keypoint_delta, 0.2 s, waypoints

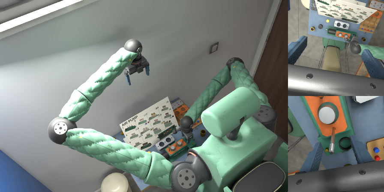R 147 1536 859, 0 100 -1, -44 0 90, 56. L -126 927 911, 0 100 0, 84 0 54, 110. Base. Camera 1636, -8 76 64, 99 10 0

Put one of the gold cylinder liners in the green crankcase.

R544499525490500500511500499 L501500501 B500500500
